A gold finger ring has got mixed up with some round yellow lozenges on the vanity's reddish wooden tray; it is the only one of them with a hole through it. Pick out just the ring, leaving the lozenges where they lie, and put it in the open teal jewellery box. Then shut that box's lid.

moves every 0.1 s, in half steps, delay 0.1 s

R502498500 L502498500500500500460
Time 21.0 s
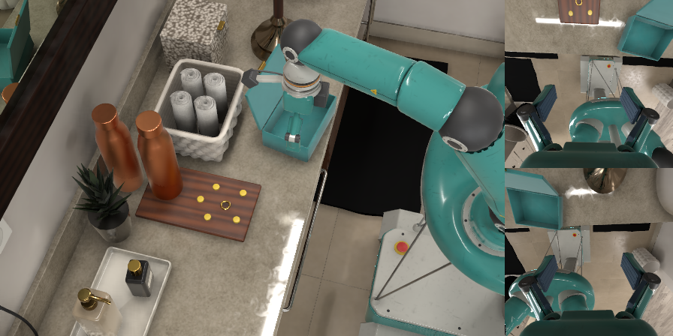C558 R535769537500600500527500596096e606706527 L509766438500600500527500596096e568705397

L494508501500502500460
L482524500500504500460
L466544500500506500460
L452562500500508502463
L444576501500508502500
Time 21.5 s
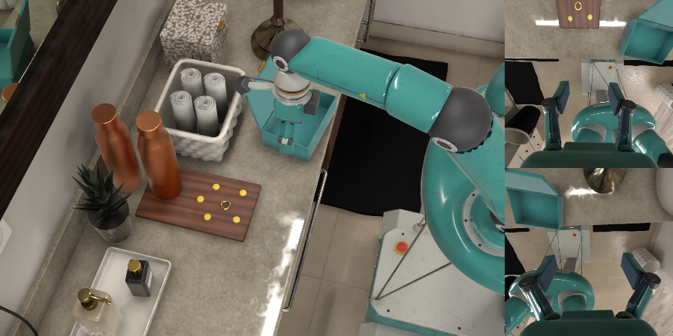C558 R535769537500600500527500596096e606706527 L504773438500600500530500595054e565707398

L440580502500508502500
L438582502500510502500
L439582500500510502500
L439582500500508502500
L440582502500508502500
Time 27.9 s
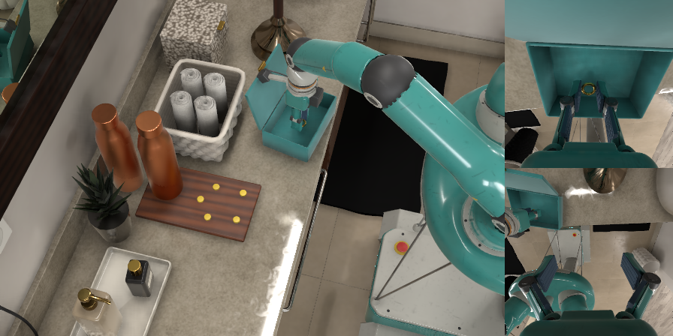C558 R535769537500600500527500596096e606706527 L512835490499600501545500590024e547736439

L502534504
L502520500
L502508500
hold
hold
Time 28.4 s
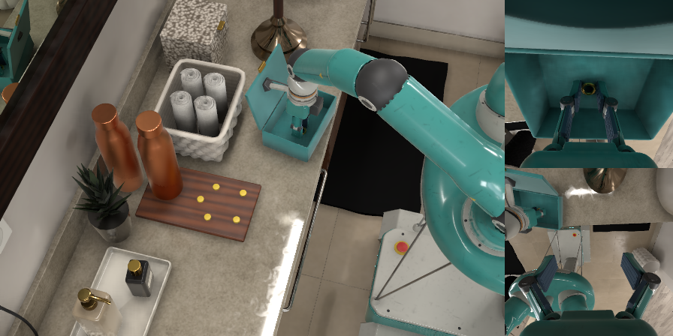C558 R535769537500600500527500596096e606706527 L512842491498600501545500590024e546741442

L500498500500500500510
L500498500500500500508
hold
hold
L502494498500500500512
L500476500500500502500
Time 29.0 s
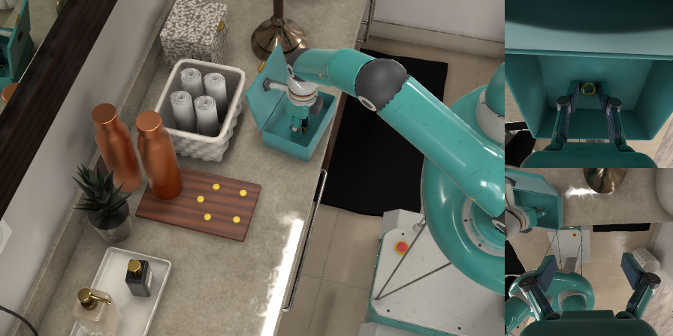C558 R535769537500600500527500596096e606706527 L512842491498600501545500590032e546741442

L496452502
L495426505502500504500
L493406507503500506500
L491394507503500508500
L487392510503500508500
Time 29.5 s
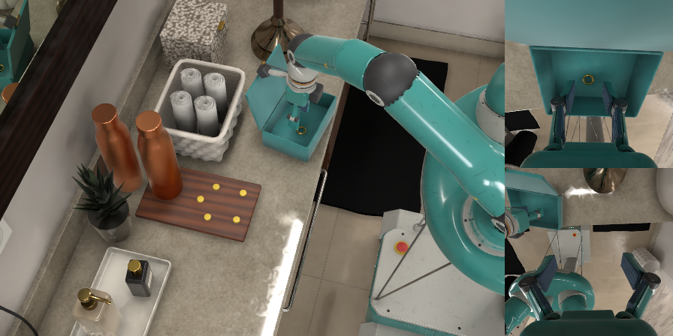C558 R535769537500600500527500596096e606706527 L511828492495600502545500590044e549733439

L480394515503500508500
L472398520503500506500
L463408527503500506500
L457422530503500506500
L461446527503500506500
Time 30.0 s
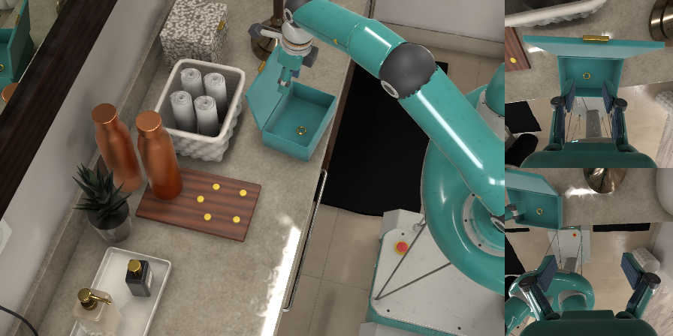C558 R535769537500600500527500596096e606706527 L504800497489599506545500590044e554727438

L472468522
L485484512
L496494502500500502500
hold
L502498500
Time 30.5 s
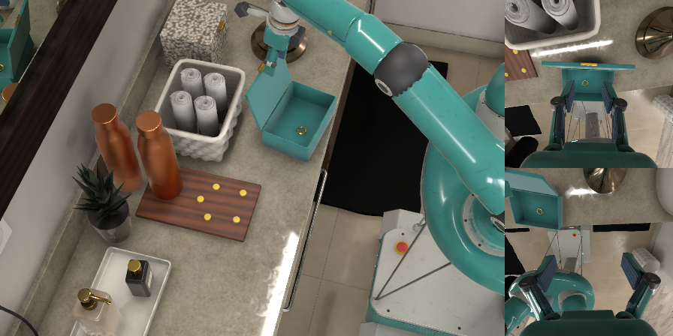C558 R535769538500600500527500596096e606706527 L498792501486599507545500590044e553732442

L498498502
L489504505
L479510509
L475516511
L475518513
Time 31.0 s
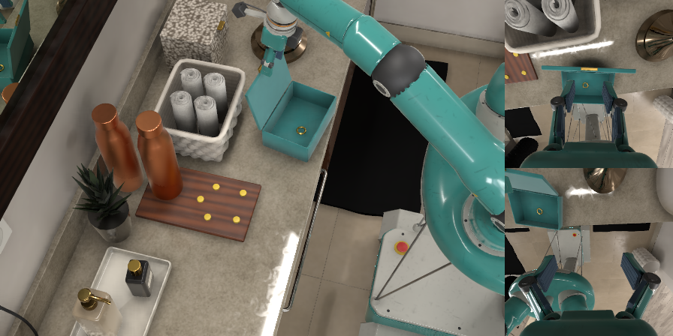C558 R535769537500600500527500596096e606706527 L496794502486599507545500589044e551735444

L483518508
L491514505
L496506502
hold
hold
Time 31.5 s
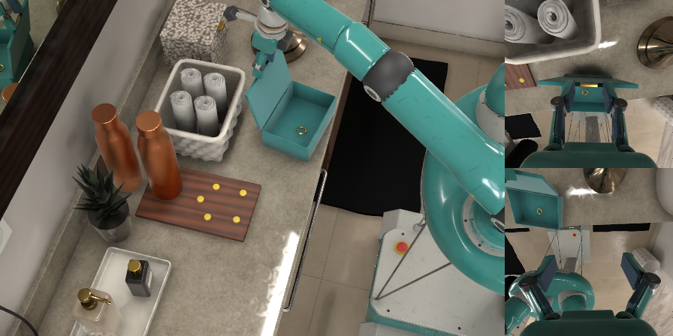C558 R535769537500600500527500596096e606706527 L491798504486599507545500590044e549743448

L502496500500500500481
hold
hold
hold
hold
hold
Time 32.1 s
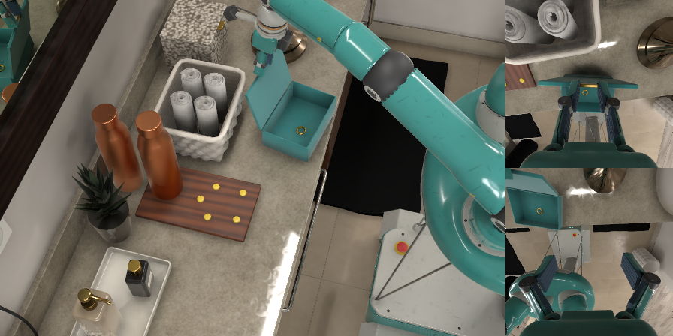C558 R535769537500600500527500596096e606706527 L492798504486599507545500590028e549743448

L504496498502500504500
L511496493505500511500
L523494487508500519500
L532494482513500525500
L538496479514500529500
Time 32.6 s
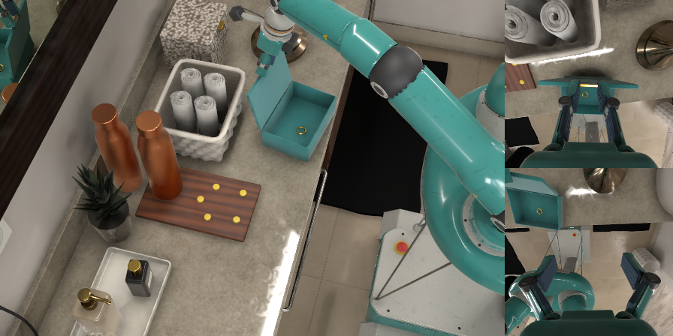C558 R535769537500600500527500596096e606706527 L494798503478597510544500590028e552732442

L540498479514500530500
L544502478514500530500
L553508475513500527500
L563514472510502517500
L566524467
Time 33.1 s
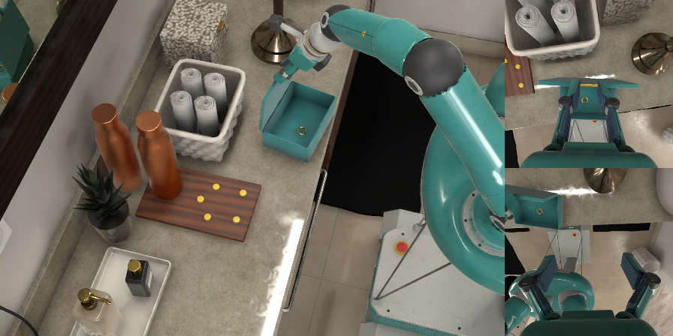C558 R535769537500600500527500596096e606707527 L506798497451584524544500590028e564712427

L564534468498500498500
L560544468495498493500
L555554471495498489500
L547560476492500487500
L538564479492500487500
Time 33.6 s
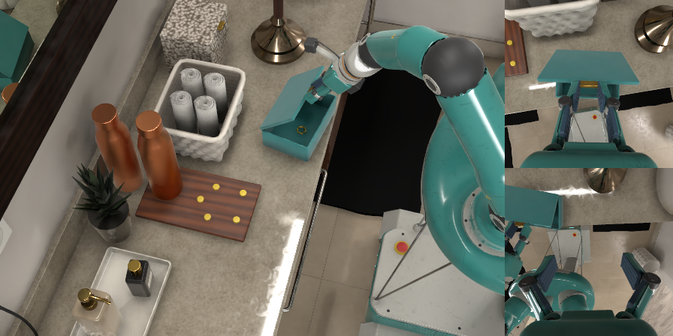C558 R535769537500600500527500596096e606706527 L521807489453585524545499589028e567710425

L528562484495500489500
L521558489495500493500
L513548492
L509538495
L506528497500500498500
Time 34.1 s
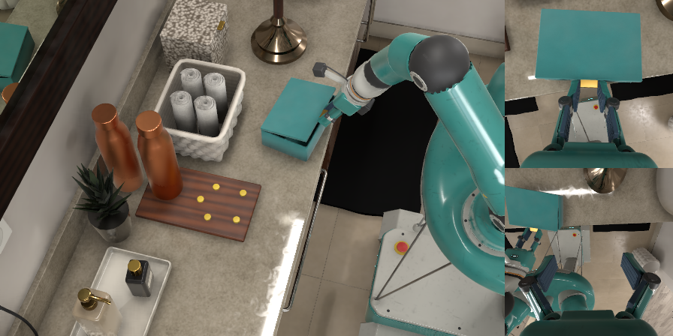C558 R535769537500600500527500596096e606706527 L528823486459589520545500589028e563715431

L504518498
hold
hold
hold
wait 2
L502500498
